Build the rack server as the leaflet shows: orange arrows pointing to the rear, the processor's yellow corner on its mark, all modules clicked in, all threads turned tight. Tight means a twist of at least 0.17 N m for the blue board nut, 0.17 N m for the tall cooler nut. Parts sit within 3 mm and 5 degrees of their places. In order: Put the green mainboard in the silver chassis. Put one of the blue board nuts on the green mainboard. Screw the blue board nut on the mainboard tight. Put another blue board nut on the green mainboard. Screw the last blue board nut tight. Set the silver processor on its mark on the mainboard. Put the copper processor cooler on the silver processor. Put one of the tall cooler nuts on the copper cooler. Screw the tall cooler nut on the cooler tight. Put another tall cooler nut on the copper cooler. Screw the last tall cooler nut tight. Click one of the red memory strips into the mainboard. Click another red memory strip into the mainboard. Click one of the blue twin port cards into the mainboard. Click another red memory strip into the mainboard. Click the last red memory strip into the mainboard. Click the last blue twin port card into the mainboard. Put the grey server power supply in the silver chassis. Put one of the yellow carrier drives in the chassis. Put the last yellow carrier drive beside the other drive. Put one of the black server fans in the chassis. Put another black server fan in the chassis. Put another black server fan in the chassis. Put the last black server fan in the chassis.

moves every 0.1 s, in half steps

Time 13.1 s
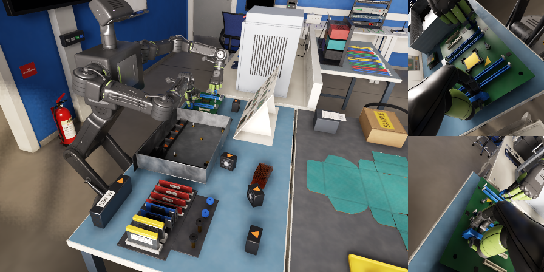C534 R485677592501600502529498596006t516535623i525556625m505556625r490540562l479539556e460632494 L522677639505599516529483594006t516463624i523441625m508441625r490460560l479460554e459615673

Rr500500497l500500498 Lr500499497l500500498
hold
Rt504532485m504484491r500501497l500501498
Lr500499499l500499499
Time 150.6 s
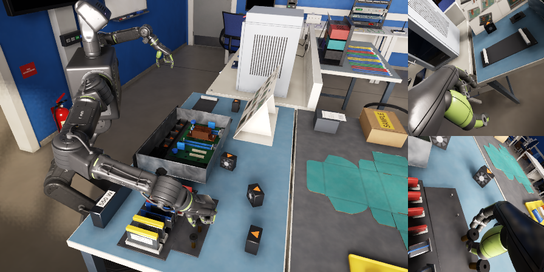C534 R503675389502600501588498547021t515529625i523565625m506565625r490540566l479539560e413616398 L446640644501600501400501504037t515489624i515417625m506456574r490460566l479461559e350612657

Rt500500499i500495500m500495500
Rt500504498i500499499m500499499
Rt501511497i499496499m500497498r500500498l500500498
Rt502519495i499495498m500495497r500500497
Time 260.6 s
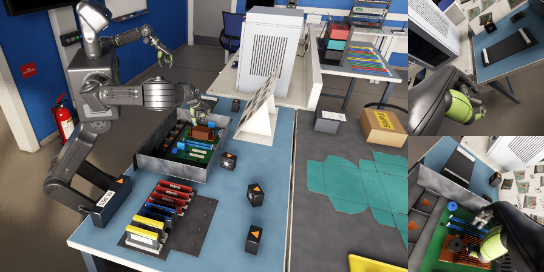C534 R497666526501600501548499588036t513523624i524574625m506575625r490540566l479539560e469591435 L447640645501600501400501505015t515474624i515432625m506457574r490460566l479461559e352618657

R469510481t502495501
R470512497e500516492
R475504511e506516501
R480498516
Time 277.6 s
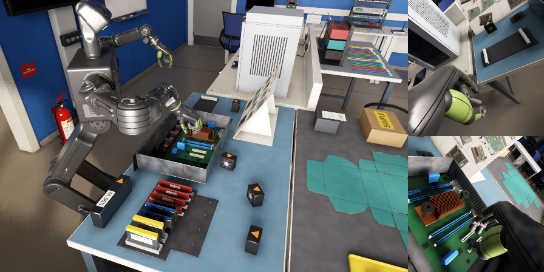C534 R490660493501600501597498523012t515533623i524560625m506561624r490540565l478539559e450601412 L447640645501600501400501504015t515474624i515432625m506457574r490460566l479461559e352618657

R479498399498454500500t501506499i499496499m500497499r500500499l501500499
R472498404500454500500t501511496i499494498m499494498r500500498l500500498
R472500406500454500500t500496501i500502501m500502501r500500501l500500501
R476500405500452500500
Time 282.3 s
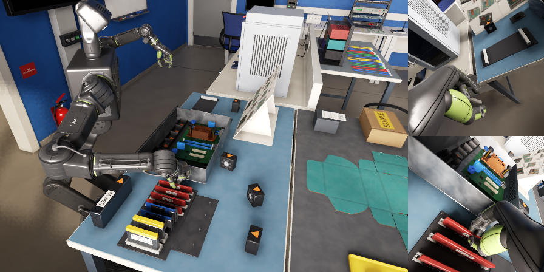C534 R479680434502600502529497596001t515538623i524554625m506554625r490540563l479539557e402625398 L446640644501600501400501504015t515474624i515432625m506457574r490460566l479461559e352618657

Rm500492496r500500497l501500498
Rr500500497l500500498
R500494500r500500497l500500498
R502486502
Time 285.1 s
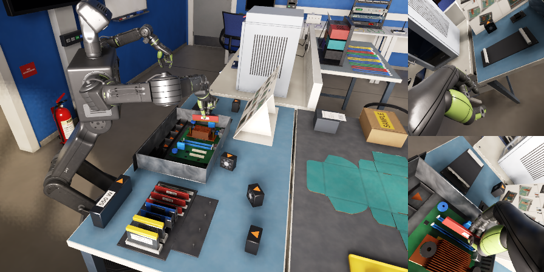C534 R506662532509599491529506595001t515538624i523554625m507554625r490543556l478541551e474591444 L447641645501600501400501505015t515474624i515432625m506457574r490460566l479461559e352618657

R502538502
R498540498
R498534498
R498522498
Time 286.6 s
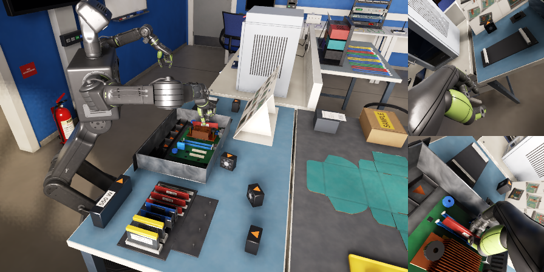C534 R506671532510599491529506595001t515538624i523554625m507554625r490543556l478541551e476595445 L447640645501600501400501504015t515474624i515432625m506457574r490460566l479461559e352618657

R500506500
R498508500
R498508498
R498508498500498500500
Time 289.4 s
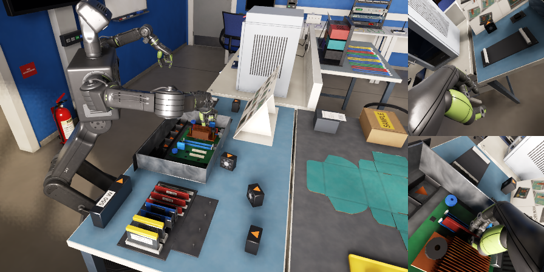C534 R506676532501600498527501596001t516538624i524554625m506554625r490543556l478541551e476602443 L447640645501600501400501504015t515474624i515432625m506457574r490460566l479461559e352618657

R498500498493502503500t503519492i497490496m499491496
R500500498487502505500t505532483i495483491m499485491r500500501l500500501
R498504500485500505500t506540476i494478489m499480488
R498508498489500504500t506540475i494478488e508486526
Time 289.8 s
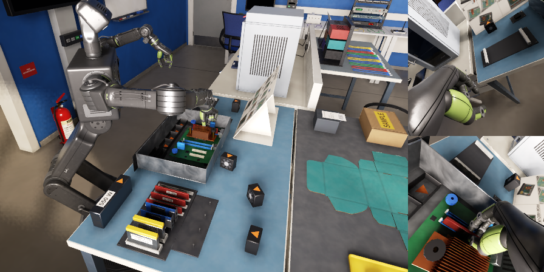C534 R507677532498600491528510596000t516539623i525553625m505553625r490543557l478541551e477600447 L447640645501600501400501504015t515474624i515432625m506457574r490460566l479461559e352618657

R497514493493502503500t506541475m500480488r500500499e505492515
R498520491i494477488l500500499e503506505
R496524489498500502500t507540476
R497528487t507540475i495478489m499479487
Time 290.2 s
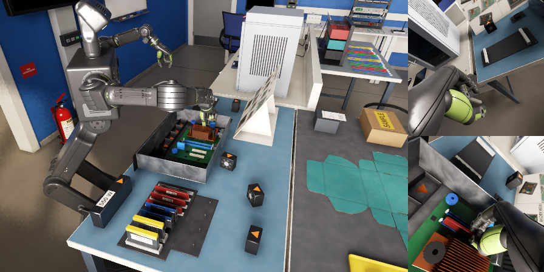C534 R506677532497599489528512595000t515539623i524553625m506553625r490543556l478542551e478599449 L446640645501600501400501504015t515474624i515432625m506457574r490460566l479461559e352618657

R495530487
R495532487
R495534485
R494534482
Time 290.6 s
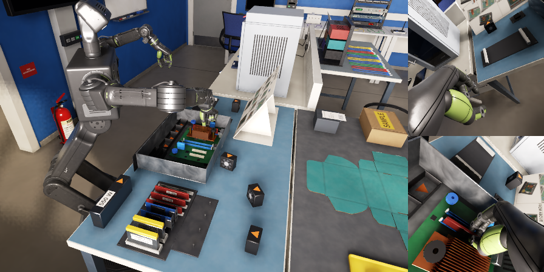C534 R507677532498599489529511595000t515539623i524553625m506553624r490543556l478541551e478600448 L446640645501600501400501505015t515474624i515432625m506457574r490460566l479461559e352618657

hold
hold
hold
R495530485
R494524489
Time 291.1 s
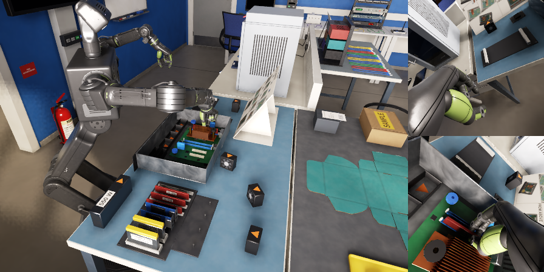C534 R506677532498599489528511595000t515539623i524553625m506553624r490543556l478541551e478600448 L446640645501600501400501504015t515474624i515432625m506457574r490460566l479461559e352618657

R496516491
R497506495
R498500498
R498494498
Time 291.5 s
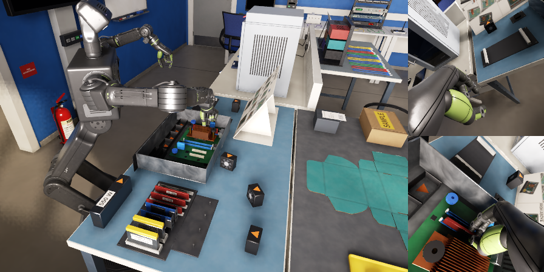C534 R507677532496599488528513595000t515539623i524553625m506553625r490543556l478541551e478599448 L447640645501600501400501505015t515474624i515432625m506457574r490460566l479461559e352618657

hold
R498492498
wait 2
Rt502523490i497488495m500489494
Rt500501500i500499500m500499500
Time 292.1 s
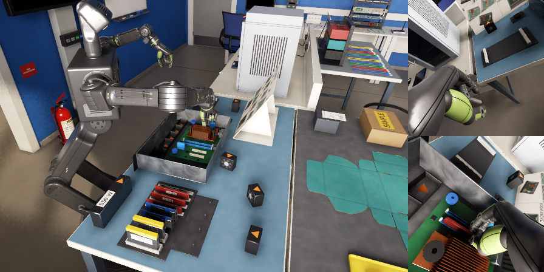C534 R507677532496599487528513595000t516538624i524554625m507554625r490543556l478541551e478599448 L447640645501600501400501504015t515474624i515432625m506457574r490460566l479461559e352618657

R498494500t500498500i500502500m500502500
Rt500496500i500504500m499504500
Rt500496499i500506499m499506499r500499502l500499501
Rt500496500i500506500m500506500r500497503l501498505
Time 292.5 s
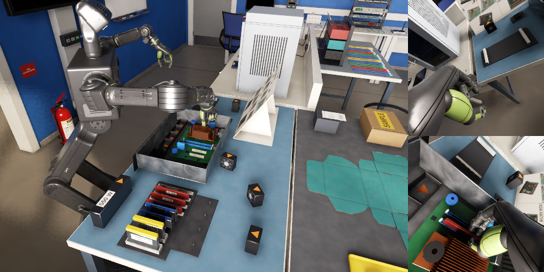C534 R506676532496599487528513595009t515535623i524558625m506559625r490542557l478541551e478599449 L447640645501600501400501504015t515474624i515432625m506457574r490460566l479461559e352618657

Rt500495501i500504500m500503500r500498506l501499504
Rr500499504l501498504
Rl501499504
R499500496t499496501r500501504l500499504
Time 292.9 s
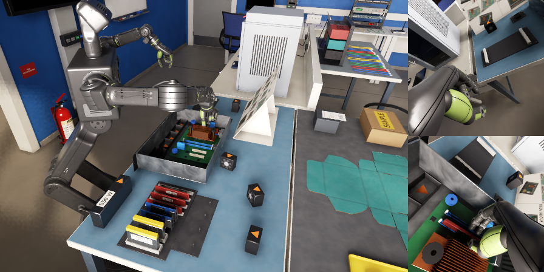C534 R507676533496599487528513595013t515533624i524561625m506561625r490540562l479539557e478599449 L447641645501600501400501504015t515474624i515432625m506457574r490460566l479461559e352618657

R498498498l500501503
R498492498l500500502
R500478498r500500502
R498462498r500499501
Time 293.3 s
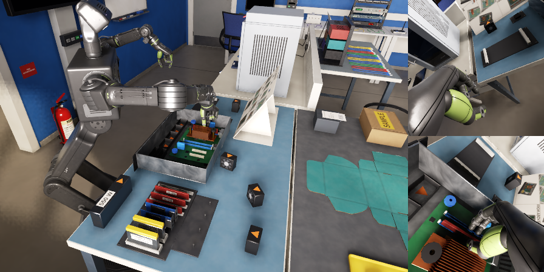C534 R507673533496599487528513595016t515530625i524561625m506561625r490541565l478539560e478598449 L447640645501600501400501505015t515474624i515432625m506457574r490460566l479461559e352618657

R496450489t500502500e489474485
R491444476502500498500t500503499e482472471
R484450453e472480449
R477462429502500500500t500502500e462492430
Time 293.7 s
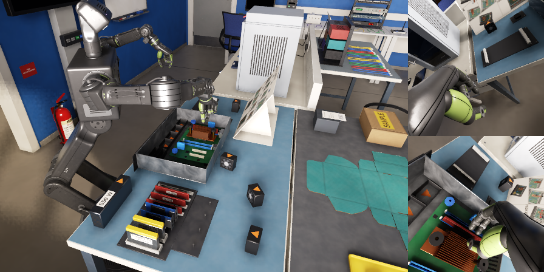C534 R504663526497599488528512595014t515532624i524561625m506561625r490540566l478539560e474593442 L447640645501600500400501505015t515474624i515432625m506457574r490460566l479461559e352618657

R471476410504500501500e449502415
R467488399504500499500
R468494397504500499500
R468496397
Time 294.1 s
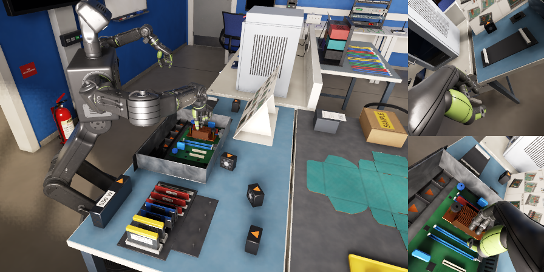C534 R498660504498600492529509595013t515533625i524561625m506561625r490540566l478539560e460596422 L447640645501600501400501504015t515474624i515432625m506457574r490460566l479461559e352618657

R467496399502500498500
R467494399504500499500
R466496396
R466496396502500500500
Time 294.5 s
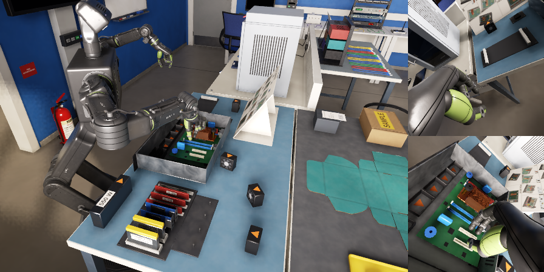C534 R491660482499600494529506596013t515533625i524561625m506561625r490540566l478539560e441605406 L447640645501600501400501504015t515474624i515432625m506457574r490460566l479461559e352618657

R467496399504500499500
R468496397
R468496397502500500500
R469496399504500501500e417548488
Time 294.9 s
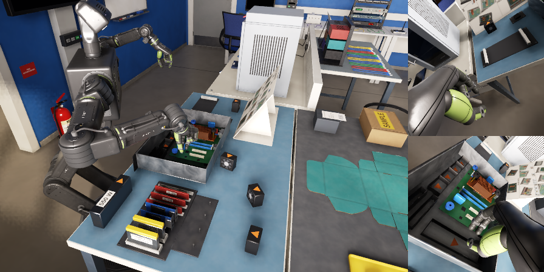C534 R484659460501600497529502596013t515533625i524561625m506561625r490540566l478539560e419615398 L446640645501600501400501504015t515474624i515432625m506457574r490460566l479461559e352618657

R471502399
R471512401502498500500
R470526403502500498500
R471536408502500498500e445530506
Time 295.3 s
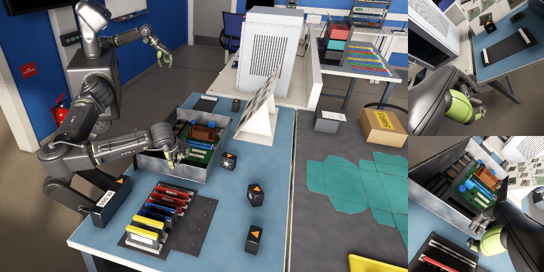C534 R477663439502600501529499596013t515533625i524561625m506561625r490540566l478539560e403624398 L446640644501600501400501505015t515474624i515432625m506457574r490460566l479461559e352618657

R475544421502500500500e459526507
R483546439
R489540457
R495528478500500500500
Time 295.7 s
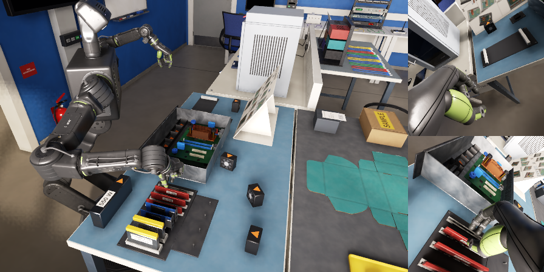C534 R473672427502600502529498596013t515533625i524561625m506561625r490540566l478539560e396628399 L446640644501600501400501505015t515474624i515432625m506457574r490460566l479461559e352618657

R499516494
R500506498
hold
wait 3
R502498502
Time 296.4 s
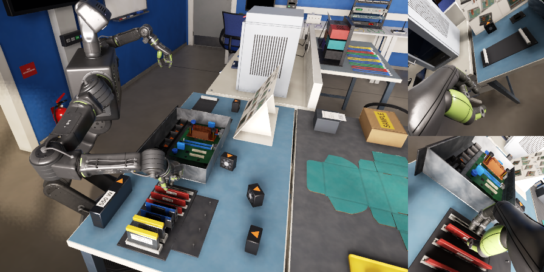C534 R473673426502600502529498596013t515533625i524561625m506561625r490540566l478539560e395628399 L446640644501600501400501504015t515474624i515432625m506457574r490460566l479461559e352618657

R503500505
hold
hold
hold
R502502502m501501500
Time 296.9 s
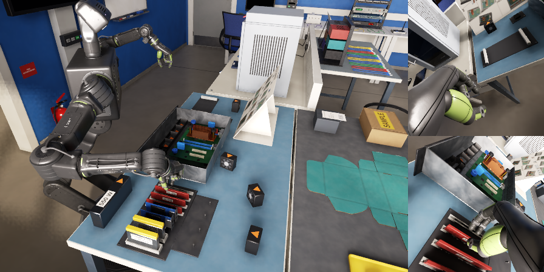C534 R474674427502600502529498596013t515533625i524561625m506561625r490540566l478539560e395628399 L446640644501600501400501504015t515474624i515432625m506457574r490460566l479461559e352618657

R502506500
R502512500
R500516500
R502518500
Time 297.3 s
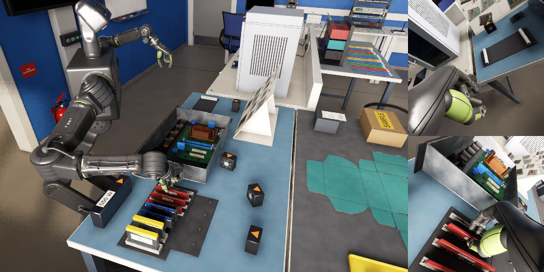C534 R474677427502600502529498596014t515533625i524561625m507562625r490540566l478539560e396628399 L446640644501600501400501504015t515474624i515432625m506457574r490460566l479461559e352618657

R502518500
R502514500
R502508500
hold
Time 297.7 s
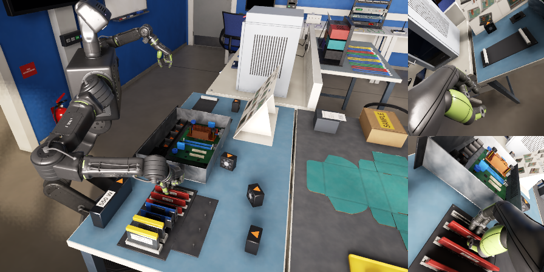C534 R474680427502600502529498596014t515533625i524561625m507562625r490540566l478539560e396628399 L446640644501600501400501504015t515474624i515432625m506457574r490460566l479461559e352618657

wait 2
Rt500506500i499495500m500495500
hold
Rt500506500i500495500
Rt500506500i500495500m500495500
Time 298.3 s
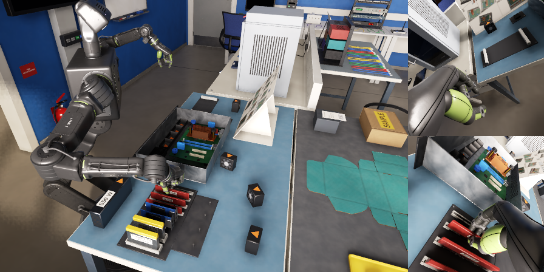C534 R474679427502600502529498596005t515537625i524557626m507557625r490540566l478539560e396628399 L446640644501600501400501504015t515474624i515432625m506457574r490460566l479461559e352618657

Rt500501499i500495500m500495500
Rt500504499i500499500m499499500
Rt501511496i499497498m499498498r500500499l501501499
Rt502519494i498495497m499496497r500500497l501500497
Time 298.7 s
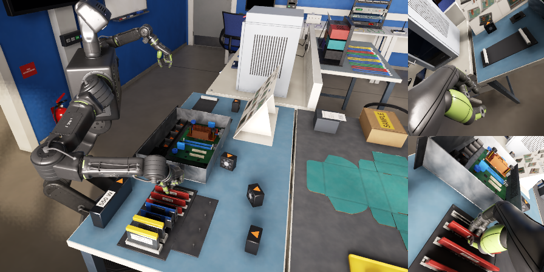C534 R474679427502600502529498596003t515538625i524556626m506556626r490540565l479539559e396628399 L446640644501600501400501504015t515474624i515432625m506457574r490460566l479461559e352618657

Rt502521492i498492496m499493496
Rt502518493r500500497l501500497
Ri498490497m500491496r500500497l501500497
hold
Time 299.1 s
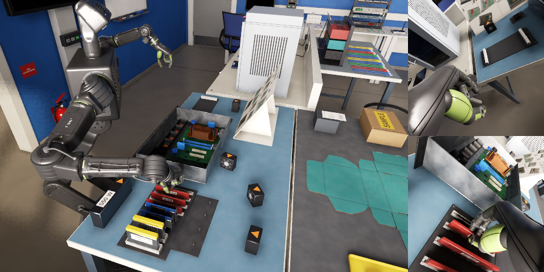C534 R474679427502600502529498596001t515540624i524556625m506556625r490540562l479539556e396628399 L446640644501600501400501504015t515474624i515432625m506457574r490460566l479461559e352618657

Rr500500497l500500498
Rm499492496r500500497l500500498
R500496500
R500492500
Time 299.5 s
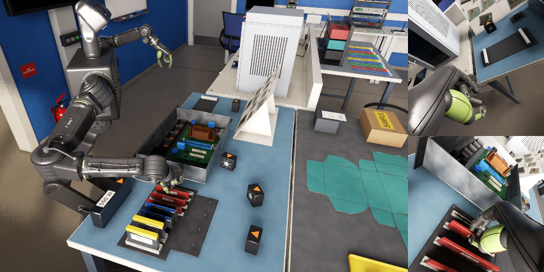C534 R474679427502600502529498596001t515540624i523556626m506556625r491540558l479539553e396628399 L446640644501600501400501504015t515474624i515432625m506457574r490460566l479461559e352618657

R501482504r499501498l500501499
R504466511e506500499
R509450525e511498498
R513440542r500502499l500501499e515496497
